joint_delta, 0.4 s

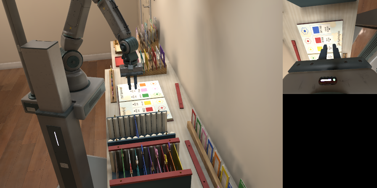R joints 44 18 -53 135 25 35 41, 46 -338 187, -1 -1 -100, -38 92 -1, 18. Torso joints 589. Base. Camera -1055 -713 847, 82 25 -52, 26 -96 -5

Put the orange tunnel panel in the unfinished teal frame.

R299468486537470482704500
